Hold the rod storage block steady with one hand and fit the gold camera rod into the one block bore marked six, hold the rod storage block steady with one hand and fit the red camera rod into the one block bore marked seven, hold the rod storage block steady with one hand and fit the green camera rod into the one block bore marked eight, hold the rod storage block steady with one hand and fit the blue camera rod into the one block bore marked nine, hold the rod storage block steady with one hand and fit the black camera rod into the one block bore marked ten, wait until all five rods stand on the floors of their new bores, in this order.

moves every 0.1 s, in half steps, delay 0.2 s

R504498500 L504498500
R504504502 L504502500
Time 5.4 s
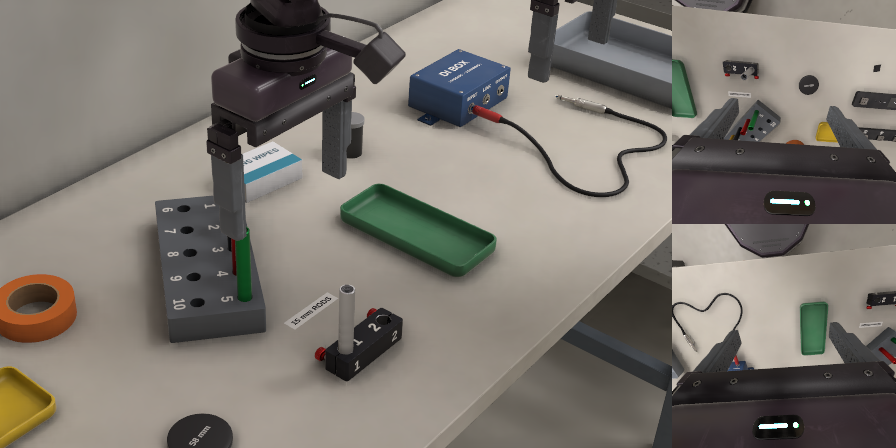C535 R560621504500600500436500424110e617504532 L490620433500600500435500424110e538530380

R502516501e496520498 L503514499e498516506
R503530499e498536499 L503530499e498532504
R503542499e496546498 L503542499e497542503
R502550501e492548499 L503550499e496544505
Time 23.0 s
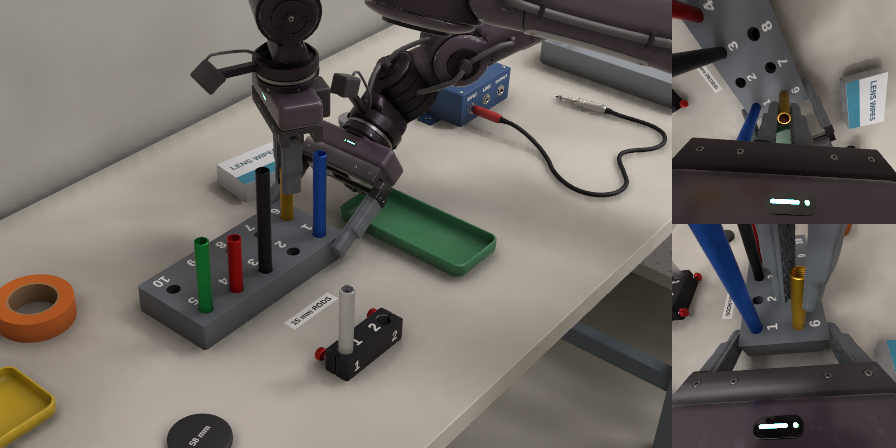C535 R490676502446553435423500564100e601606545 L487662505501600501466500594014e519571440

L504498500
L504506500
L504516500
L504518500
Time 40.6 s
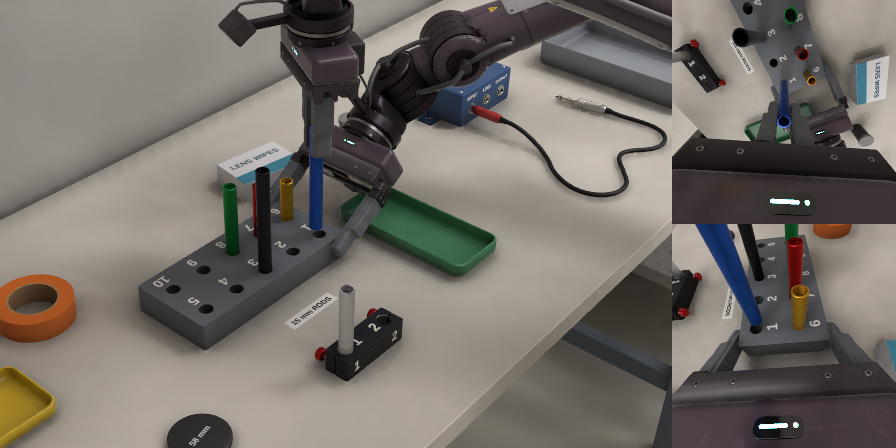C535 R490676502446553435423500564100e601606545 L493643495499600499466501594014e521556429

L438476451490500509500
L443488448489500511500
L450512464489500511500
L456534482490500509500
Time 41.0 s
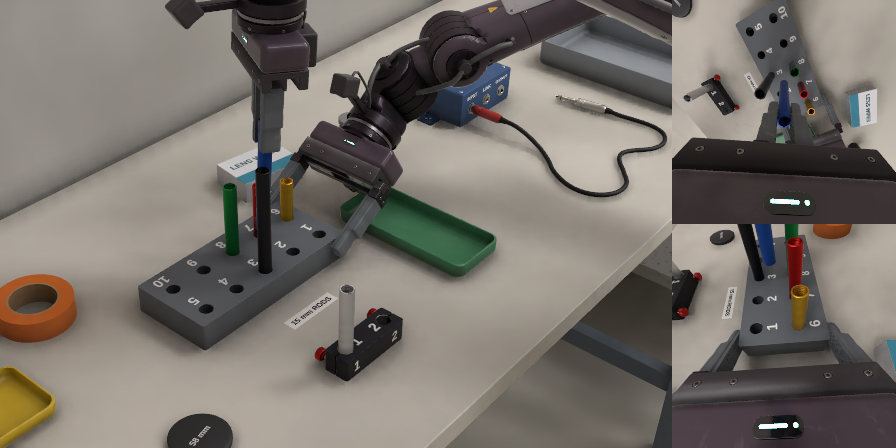C535 R490676502446553435423500564100e601606545 L479638486494600493465505594014e522554429

L465538496
L475530503
L490520502499500502500
L504512502
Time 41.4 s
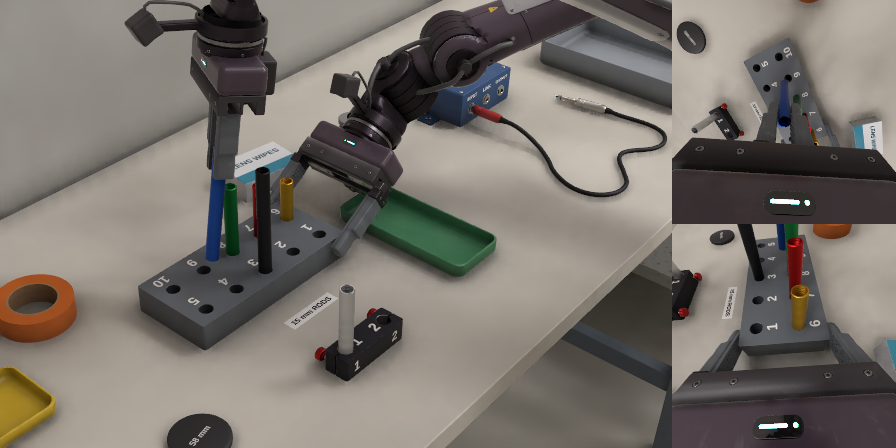C535 R490676502446553435423500564100e601606545 L469645482490599487465509593014e521559435

L507504503
L507502503503500499500
L502500496509500493500
L495498487516500487500
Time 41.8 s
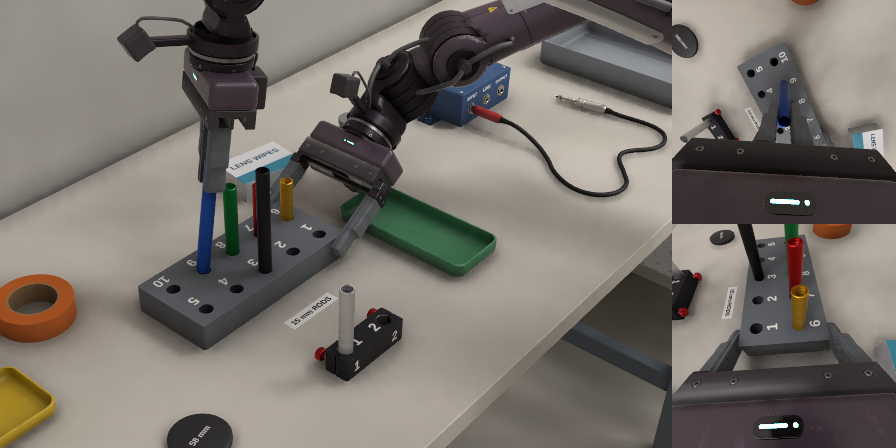C535 R490676502446553435423500564100e601606545 L468648483489599487465509593014e520560435

L490500483519500486500
L492502484516500487500
L496504490509500493500
L502504496
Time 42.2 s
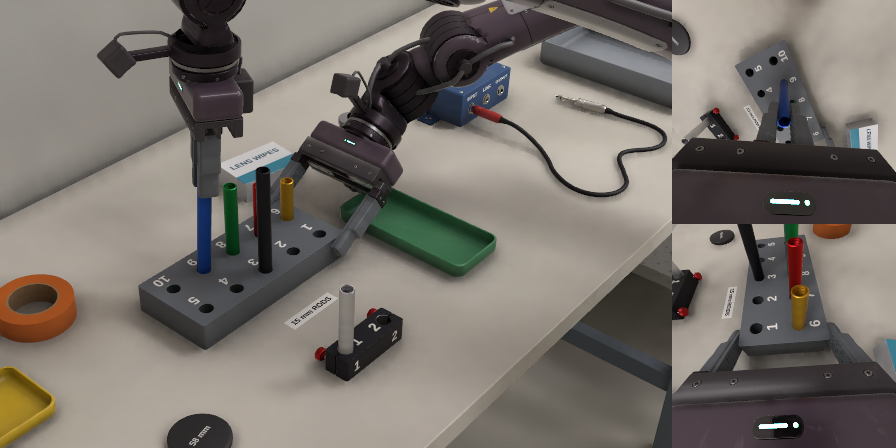C535 R490676502445553435423500564100e601606545 L466648480499600498465501594014e519562429

hold
hold
hold
hold
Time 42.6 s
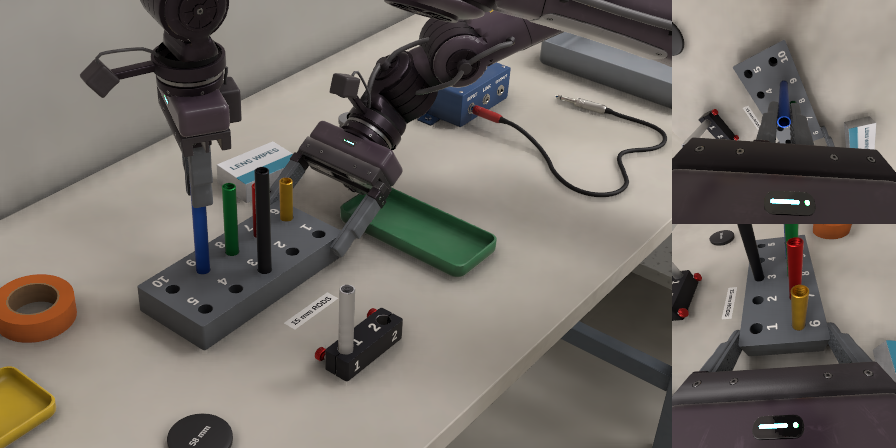C535 R490676502445553435423500564100e601606545 L465649480501600500465500594014e519563429

L504508500
L504518500
L504518500
L504512500500500500516
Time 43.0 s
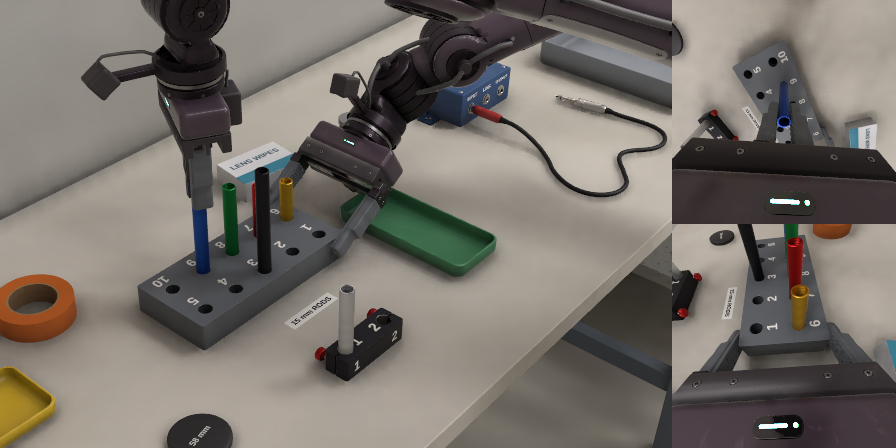C535 R490676502445553435424500564100e601606545 L465652480501600500465500594014e519564429

L504506500
hold
hold
hold
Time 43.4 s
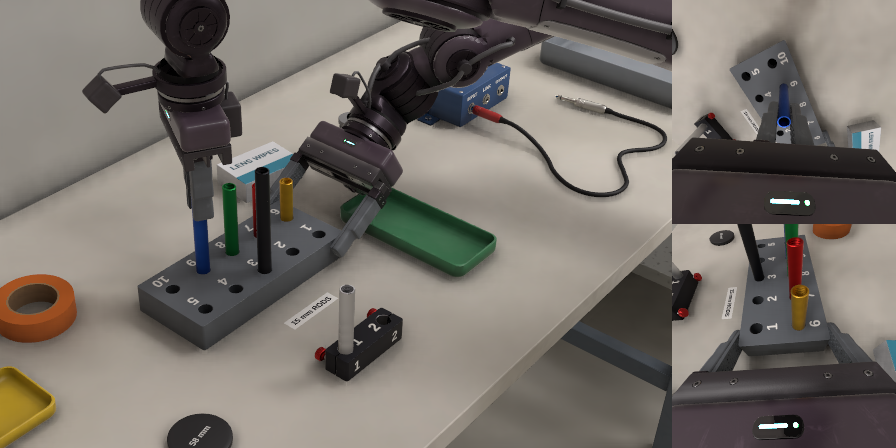C535 R490676502445553435424500564100e601606545 L465654480501600500465500594024e518565429

hold
L508494501
L522478505
L537460509
L542450498
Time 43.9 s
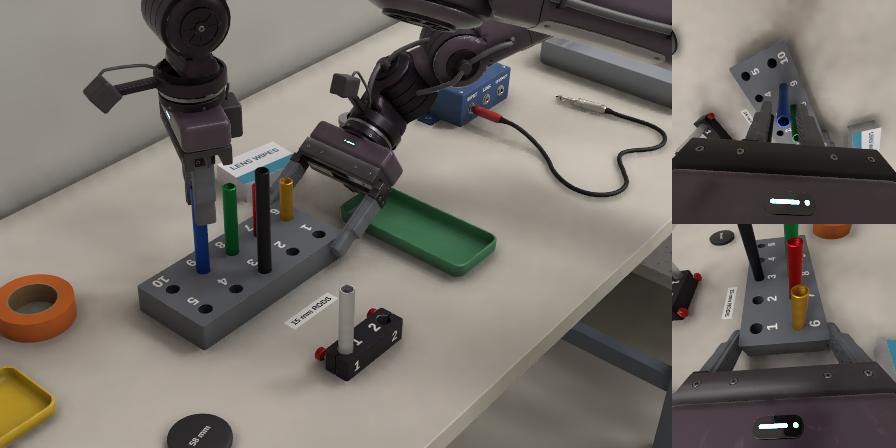C535 R490676502445553435423500564100e601606545 L466653480501600500465500594030e519564428

L540452486499500502500
L541480485
L544508494
L540522503
